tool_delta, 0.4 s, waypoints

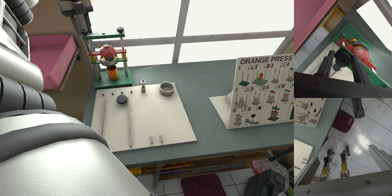R 466 134 131, 0 100 0, 75 0 -66, 110. L -275 251 619, 0 100 0, 78 0 63, 39. Base. Head 41 48. Camera 540, 0 74 67, 100 0 0

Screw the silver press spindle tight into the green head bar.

R500500500 L439505507500500497500 B500500500
